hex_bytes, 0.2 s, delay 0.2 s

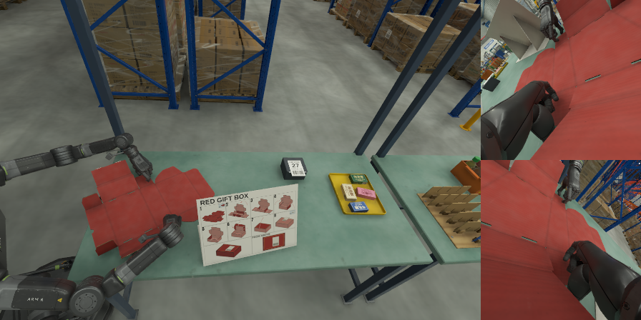R -223 1008 515, -2 100 7, -27 -7 96, 32, tips 15 14 108, 16 78 108, 6 43 74, -9 40 66, -21 39 59. L -422 1011 810, 5 100 -4, -79 6 61, 32, tips 15 -14 108, 16 -78 108, 6 -43 75, -9 -40 66, -21 -39 60. Base. Camera 1014, 7 71 70, 100 -9 0

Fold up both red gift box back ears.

8348A57107EE7FC88CB617FF80D8008008008008008008008008008008008008008357517128157EF779B1E800800800800800800800800800800800800800800800800800800
